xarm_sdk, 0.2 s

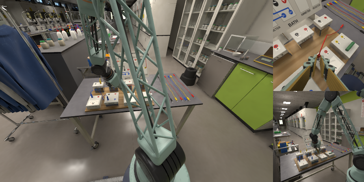R 510 -314 121, -5 -50 -87, -99 10 0, 12. Base. Camera 31 141 645, 46 -62 -63, -80 -60 0
arm.set_servo_cartesian([510.5, -313.7, 120.5, 179.7, -30.0, -95.6])
arm.set_gripper_position(60)
base.move(0.0, 0.0, 0.0)

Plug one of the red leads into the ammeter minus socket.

arm.set_servo_cartesian([511.2, -313.0, 112.0, 179.8, -30.6, -95.7])
arm.set_gripper_position(0)
base.move(0.1, 0.2, 0.0)
